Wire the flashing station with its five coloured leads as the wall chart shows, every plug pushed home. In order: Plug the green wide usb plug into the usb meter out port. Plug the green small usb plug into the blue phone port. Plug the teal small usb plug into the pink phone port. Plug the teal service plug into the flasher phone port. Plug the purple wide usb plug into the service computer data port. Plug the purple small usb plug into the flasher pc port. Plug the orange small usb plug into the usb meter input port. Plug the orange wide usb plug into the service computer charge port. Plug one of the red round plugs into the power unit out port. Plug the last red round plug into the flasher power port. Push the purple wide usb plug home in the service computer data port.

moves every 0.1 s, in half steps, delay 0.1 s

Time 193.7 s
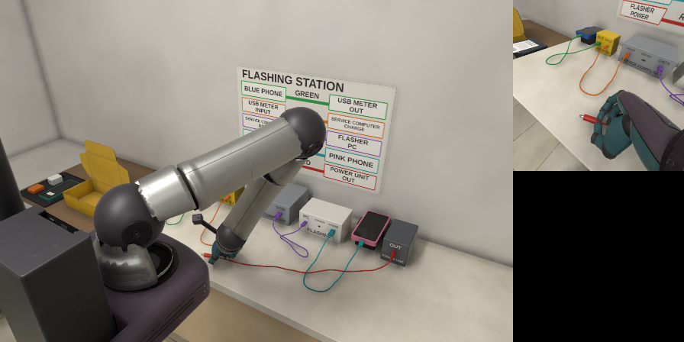C528 R464694474455589506527508596000t517537606i519557608m507544566r491540558l479540553e521570424

R501484498m500501498r499502499l500501499
hold
hold
hold
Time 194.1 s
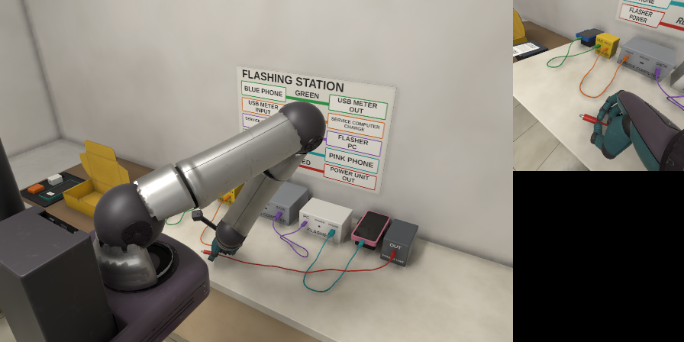C528 R464691474455589505527508596000t518537606i519557608m507545563r490542557l478542552e521567423

R506496500501504502500
R514492502503510505500
R528486504504522509500
R540480505505532512500
R548476505506538514500
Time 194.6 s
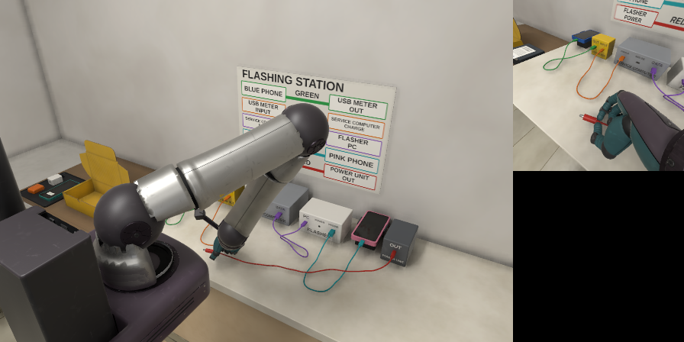C528 R466689475453588509532508594000t518537606i519557608m507545563r490542557l478542552e522568420

R554474507508542515500
R554474507508542515500
R556474507510544515500
R556478509509544513500
